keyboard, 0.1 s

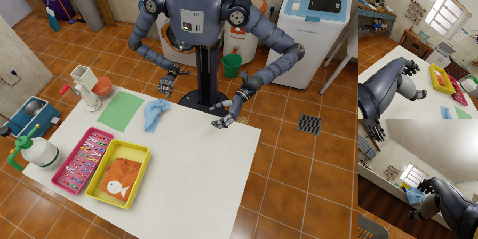R -195 996 818, -23 43 -87, -11 -90 -42, 70, tips 15 5 124, 21 90 125, 4 89 125, -12 90 121, -27 92 108. L 54 779 498, -94 34 -7, -7 0 100, 58, tips 15 -10 124, 21 -83 125, 4 -83 125, -13 -83 122, -27 -86 109. Base. Camera 1879, -10 84 53, 99 12 0

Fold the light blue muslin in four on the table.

R> f1 w1 k1 x1 L> x1
